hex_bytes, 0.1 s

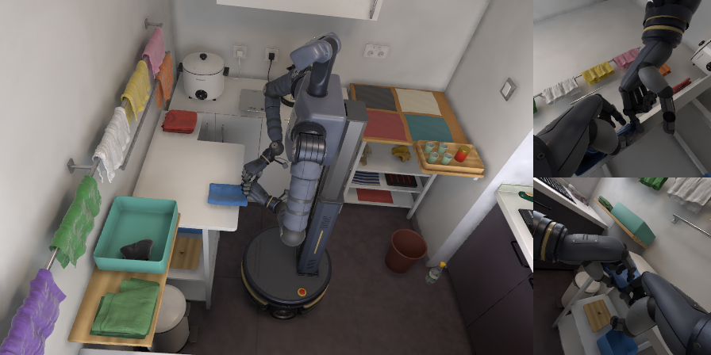R 42 1379 1239, -27 94 -22, -73 -35 -58, 22, tips 15 21 124, 15 72 125, 6 44 74, -10 40 66, -21 39 60. L 15 1359 1196, -79 47 39, 42 88 -21, 7, tips 15 -31 124, 15 -63 126, 7 -43 74, -10 -40 66, -22 -39 59. Base. Camera 1370, 7 73 68, 100 -9 0

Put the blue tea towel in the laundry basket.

800800800800800800C588008008008008008008008008008008008008008008008018087FC800800800FA58017E6800807810800800800800800800800800800800800800800
